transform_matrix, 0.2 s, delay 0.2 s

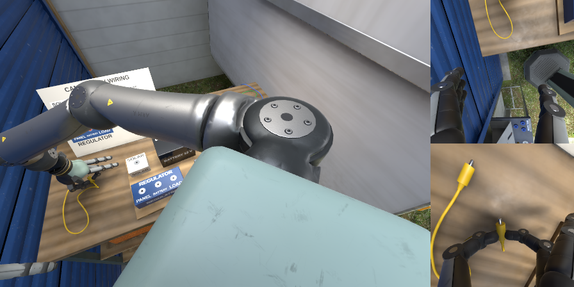R 660 -109 25, 5 -14 -99, -25 -96 13, 7, tips 0 -14 128, 23 104 128, 0 11 130, -23 104 128. L 481 132 220, 17 0 -99, -83 -54 -15, 126, tips 0 76 145, 23 -74 147, 0 -74 147, -23 -74 147. Base. Head -63 54. Camera 90 -65 680, 26 -53 -81, -89 -45 0
right matrix: 0.966 -0.253 0.046 0.660 -0.244 -0.959 -0.145 -0.109 0.081 0.129 -0.988 0.025; gripper: 0.007; thumb: 0.000 -0.014 0.128; index: 0.023 0.104 0.128; middle: 0.000 0.011 0.130; ring: -0.023 0.104 0.128
left matrix: 0.530 -0.831 0.169 0.481 -0.843 -0.537 0.005 0.132 0.087 -0.145 -0.986 0.220; gripper: 0.126; thumb: 0.000 0.076 0.145; index: 0.023 -0.074 0.147; middle: 0.000 -0.074 0.147; ring: -0.023 -0.074 0.147
base: 0.000 0.000 0.000
head: -1.105 0.936

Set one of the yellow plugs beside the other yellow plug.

right matrix: 0.923 -0.379 0.066 0.686 -0.367 -0.918 -0.149 -0.120 0.117 0.113 -0.987 0.017; gripper: 0.000; thumb: 0.000 -0.001 0.120; middle: 0.000 -0.012 0.114
left matrix: 0.530 -0.831 0.170 0.481 -0.844 -0.537 0.005 0.132 0.087 -0.146 -0.986 0.220
